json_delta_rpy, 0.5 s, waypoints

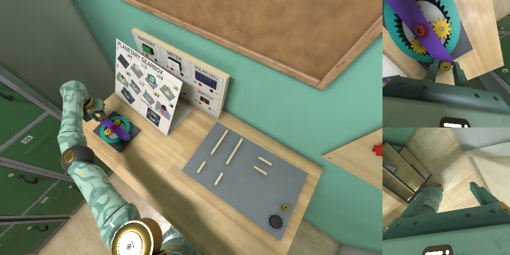R 505 -404 187, 0 0 -100, 0 -100 0, 110. L 46 825 56, -1 0 -100, -95 32 0, 34. Camera 275 229 776, 18 41 -89, 88 -46 -4

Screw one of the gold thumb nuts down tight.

{"right": {"position": {"x": 0.1, "y": 0.0, "z": -0.1}}, "left": {"position": {"x": -0.2, "y": -0.1, "z": 1.5}, "rotation": {"roll": 0.4, "pitch": -0.3, "yaw": 63.6}}}
